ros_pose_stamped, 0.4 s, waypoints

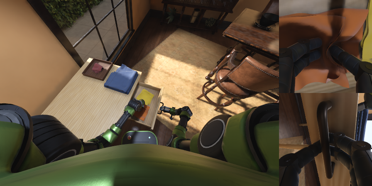R 394 -215 724, 33 91 -25, 9 24 97, 0, tips 0 -4 142, 12 1 143, -12 1 143. L 404 -12 719, 2 -2 -100, 70 -72 3, 12, tips 0 15 145, 12 -14 146, -12 -15 146. Base. Head 0 62. Camera 97 -1 1625, 47 0 -88, 0 -100 0
right_pose: {position: {x: 0.3936, y: -0.2151, z: 0.7237}, orientation: {x: 0.138, y: 0.779, z: 0.602, w: 0.106}}
right_gripper: {position: 0.0000}
right_thumb: {thumb_x: 0.0000, thumb_y: -0.0039, thumb_z: 0.1424}
right_index: {index_x: 0.0115, index_y: 0.0014, index_z: 0.1430}
right_middle: {middle_x: -0.0115, middle_y: 0.0014, middle_z: 0.1433}
left_pose: {position: {x: 0.4036, y: -0.0120, z: 0.7187}, orientation: {x: 0.926, y: 0.376, z: 0.004, w: 0.013}}
left_gripper: {position: 0.0125}
left_thumb: {thumb_x: 0.0000, thumb_y: 0.0153, thumb_z: 0.1452}
left_index: {index_x: 0.0115, index_y: -0.0140, index_z: 0.1461}
left_middle: {middle_x: -0.0115, middle_y: -0.0145, middle_z: 0.1461}
base: {forward: 0.0000, left: 0.0000, turn_left: 0.000}
head: {pan: -0.002, tilt: 1.082}

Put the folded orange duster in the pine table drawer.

right_pose: {position: {x: 0.3933, y: -0.2161, z: 0.7251}, orientation: {x: 0.138, y: 0.780, z: 0.601, w: 0.106}}
right_thumb: {thumb_x: 0.0000, thumb_y: 0.0115, thumb_z: 0.1336}
right_index: {index_x: 0.0115, index_y: -0.0070, index_z: 0.1380}
right_middle: {middle_x: -0.0115, middle_y: -0.0075, middle_z: 0.1381}
left_pose: {position: {x: 0.4073, y: -0.0153, z: 0.7245}, orientation: {x: 0.926, y: 0.376, z: 0.012, w: 0.025}}
left_gripper: {position: 0.0185}
left_thumb: {thumb_x: 0.0000, thumb_y: 0.0193, thumb_z: 0.1452}
left_index: {index_x: 0.0115, index_y: -0.0181, index_z: 0.1461}
left_middle: {middle_x: -0.0115, middle_y: -0.0185, middle_z: 0.1461}
base: {forward: -0.0001, left: 0.0000, turn_left: 0.000}
